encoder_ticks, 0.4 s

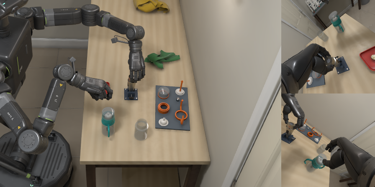R joints 70 42 -43 127 43 -96 52, 494 -159 1067, 30 4 -95, 95 12 30, 35, tips 15 22 124, 24 72 126, 6 72 125, -10 40 66, -22 39 60. L joints 91 25 -76 63 105 -72 -42, 599 82 978, 0 1 -100, -24 97 1, 28, tips 16 -25 124, 21 -68 126, 4 -67 125, -13 -61 122, -27 -63 109. Torso joints 260. Base. Camera 719 -1328 2356, -3 69 -73, 99 12 7
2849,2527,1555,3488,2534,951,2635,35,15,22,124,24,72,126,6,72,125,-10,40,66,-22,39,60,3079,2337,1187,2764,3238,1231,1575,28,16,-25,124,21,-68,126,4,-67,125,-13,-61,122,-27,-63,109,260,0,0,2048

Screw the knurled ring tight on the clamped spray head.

2851,2527,1556,3488,2536,949,2635,35,15,22,124,24,72,126,7,72,125,-10,41,66,-21,39,60,3067,2311,1225,2709,3250,1172,1483,32,16,-22,124,21,-70,126,4,-70,126,-13,-63,122,-27,-65,109,259,0,0,2048
